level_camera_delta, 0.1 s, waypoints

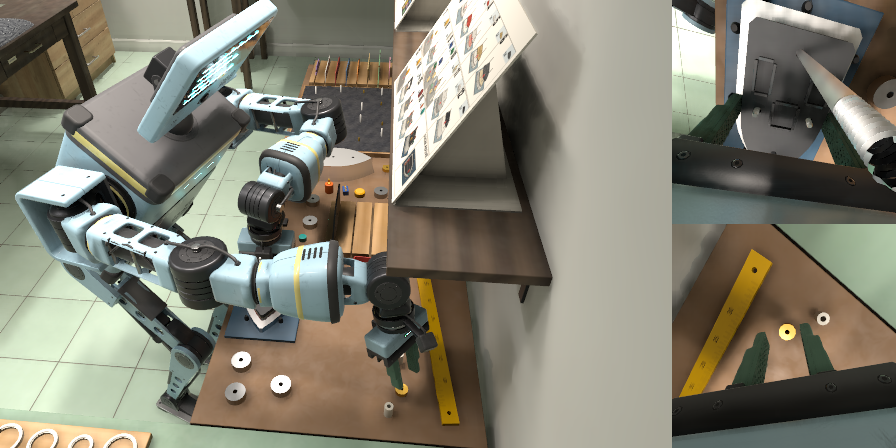R 117 796 525, 19 96 -18, -70 0 -71, 36. L -149 815 783, 0 100 0, 100 0 -9, 90. Base. Camera 862, -1 65 76, 100 1 0

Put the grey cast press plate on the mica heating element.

R500500500 L500501500501500500513 B500501499
